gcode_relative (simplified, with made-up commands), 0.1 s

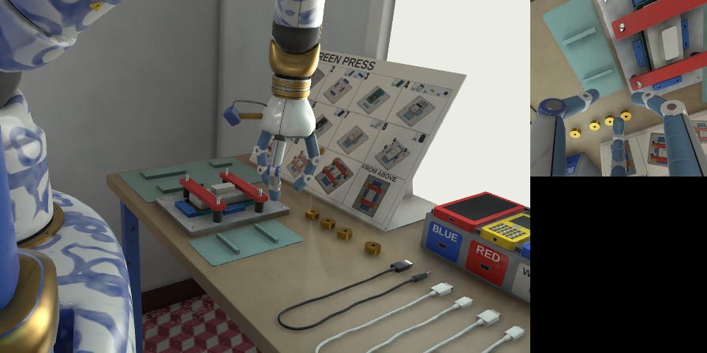R 235 -405 77, 4 0 -100, 81 -59 3, 49, tips 0 -40 147, 25 14 147, -24 14 147. Base. Camera -441 -117 359, 88 -33 -35, -33 -94 6

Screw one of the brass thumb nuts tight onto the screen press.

G91 G1 X-6.2 Y-5.8 Z-0.6 A-0.1 B0.3 C4.1 S37.1
M100 (thumb) 0.0 5.2 0.0
